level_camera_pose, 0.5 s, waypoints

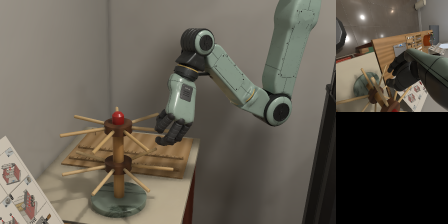R 1 450 989, -51 82 25, 16 38 -91, 20, tips 19 37 148, 31 76 150, 8 76 150, -13 48 79. Camera 712, 1 36 93, 100 -3 0
R500612497449582525516538409020t500500500i500500500m500500500r500500500

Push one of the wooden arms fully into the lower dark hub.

R502623490437576517553558438020i500499500m500499500
